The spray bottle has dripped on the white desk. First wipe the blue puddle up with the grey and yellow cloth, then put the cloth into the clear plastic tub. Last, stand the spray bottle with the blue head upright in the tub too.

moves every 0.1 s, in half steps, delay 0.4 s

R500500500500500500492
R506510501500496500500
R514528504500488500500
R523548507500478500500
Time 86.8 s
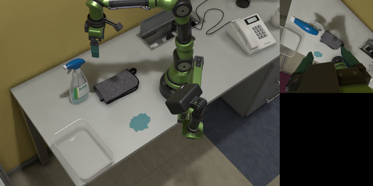C554 R472771505500600500513500599094e549719514

R530562509500472500500
R536568509500468500500
R537572511500468500500
R537572511500468500500
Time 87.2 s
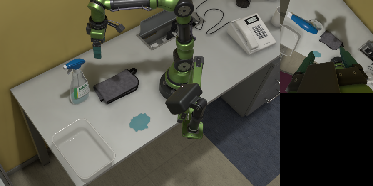C554 R474776506500600500506500600086e550719514

R537572511500466500500
R536572509500466500500
R536572509500468500500
R536572509500468500500
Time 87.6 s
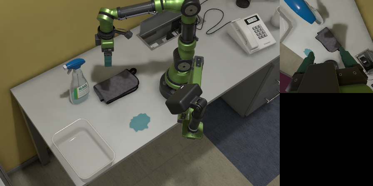C554 R481791508500600500483500599086e557718515

R536570509500468500500
R532560510500472500500
R525546508500480500500
R514528504500488500500
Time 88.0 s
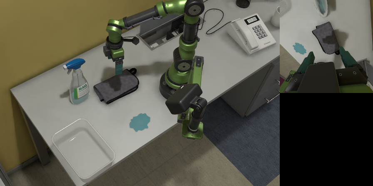C554 R489807510500600500459500591086e560718515

R506510501
hold
hold
R497504500
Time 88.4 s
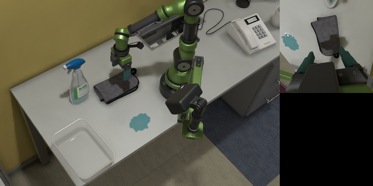C554 R495819512500600500443500582086e560718515

R493524501
R487550503500502500500
R481572502
R480584504500504500500
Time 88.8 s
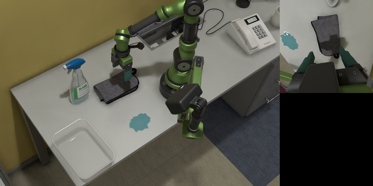C554 R496819512500600500442500581086e560718515

R484582503
R491570502500502500460
R497556500500500500460
R500544500501500502460
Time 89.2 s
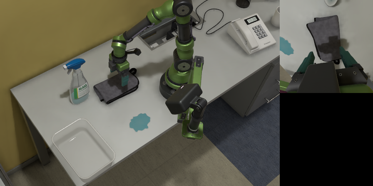C554 R492831512500600500443500582086e550719515

R500526500501500502460
R500510500500500500490
R503508500499500498490
R504508499499500498490
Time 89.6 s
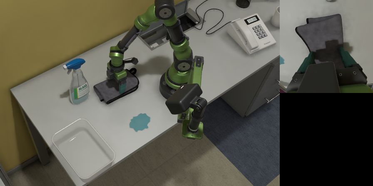C554 R491846513501600500444500583076e534723515

R504508499499500498490
R504508499499500498490
R504508499499500498490
R504508499499500498490
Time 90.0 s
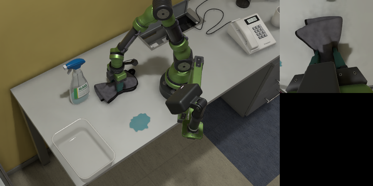C554 R490847513500600500444499583044e532724515

R504508499499500498490
R504508499499500498490
R504510499499500498490
R504510499499500498490
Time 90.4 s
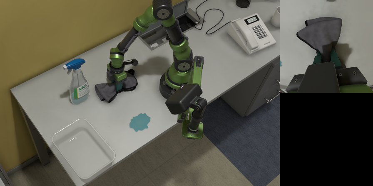C554 R490847513499600500444499583028e533724515

R506510501500500497490
R506508501500500497490
R507494497499500498490
R511474491
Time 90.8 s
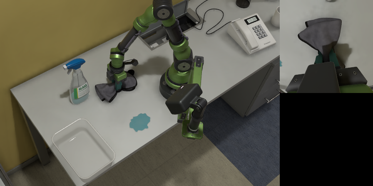C554 R490847513499600500444499583021e533724515

R516452479
R525436464
R540444447502498499500
R550466434502496499500
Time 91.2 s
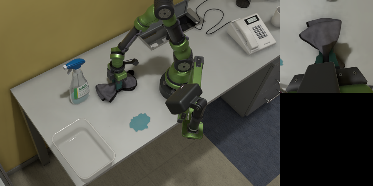C554 R491845512499600500444500583019e534723515

R553486429499496498500
R554500427499496498500
R548504438
R535504454
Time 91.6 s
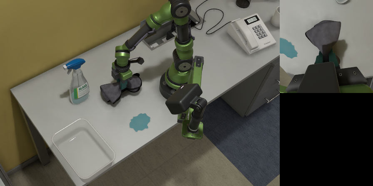C554 R498834503500600501443499582019e548719513

R519502472498498501500
hold
hold
R500500500
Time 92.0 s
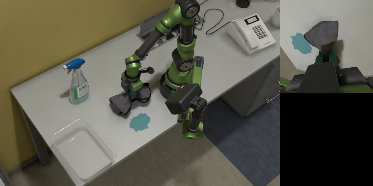C554 R509834489500600501441500581019e555718512

R500500500
hold
hold
hold
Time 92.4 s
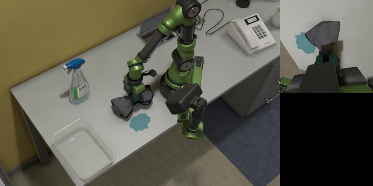C554 R510834487500600500441500581019e555718511

R508520488
R517544476
R523556471
R526556466500498500500
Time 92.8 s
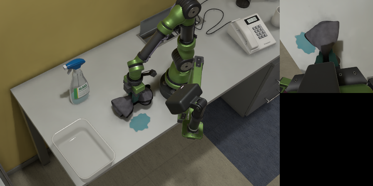C554 R510834486500600500441500581019e555718511

R530540460
R532520456
R536510455
R537508454
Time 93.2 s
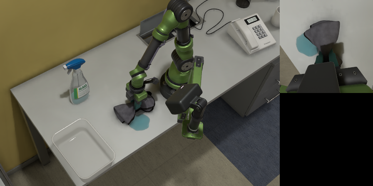C554 R514843481500600500441500581019e548719508

R537508454
R536508453
R535508451
R529508450
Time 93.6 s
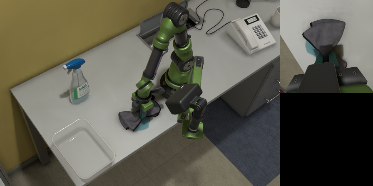C554 R520846472499600501440499580019e544721502

R511508450
R488508450
R466508458
R452508469
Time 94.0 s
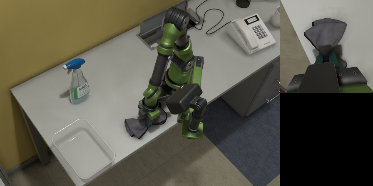C554 R527846462499600501440499580019e545722498

R447506494
R447506517
R452508536
R458508547
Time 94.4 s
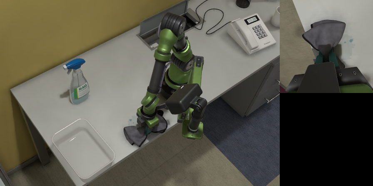C554 R524847453500600501440499580019e542724493

R462508551
R463506553
R462500549
R461490537
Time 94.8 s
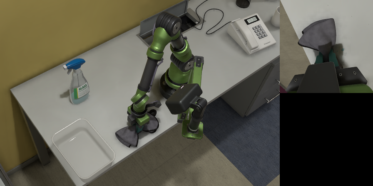C554 R514846456500600499440500580019e537725494

R458464511
R456436484500498500500
R454418468
R455416464500498500500
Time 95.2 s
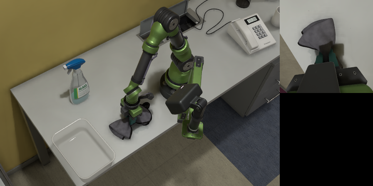C554 R507846466500600500440500580019e536724499

R463430471
R474450480500498500500
R486472489
hold
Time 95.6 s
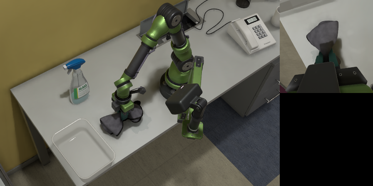C554 R497832462500600500440500580019e538723503

hold
hold
hold
hold
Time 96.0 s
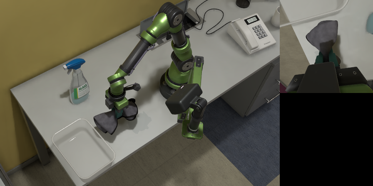C554 R493823458500600500439500579019e540722503

hold
R491480486
R483460470500498500500
R471452449
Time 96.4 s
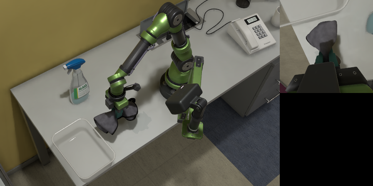C554 R493823458500600500439500579019e540722503

R460456429500496500500
R452470415
R450486409
R450496409
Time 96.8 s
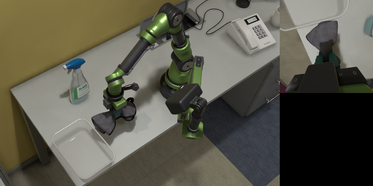C554 R490817454500600500439500579019e539722503

R450500409498496501500
R448504408
R449512412
R460536432
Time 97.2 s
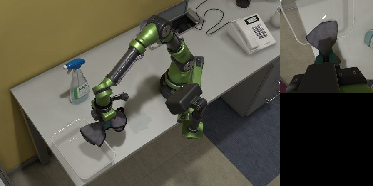C554 R480812436501600500438500579019e529729494

R474562452
R486580473498496501500
R492588491
R499582498
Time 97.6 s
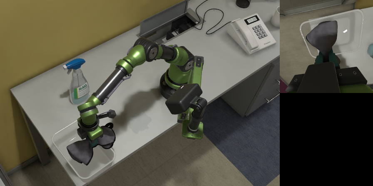C554 R469814417501600500437500578019e518743479

R501572502500500500540
R501560502500500500540
R498550501500500500540
R498528501500498500540
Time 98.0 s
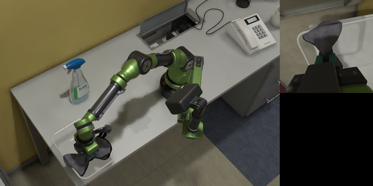C554 R467831412500600500437500577019e513754472

R500510500500498500537
R500500500
hold
hold
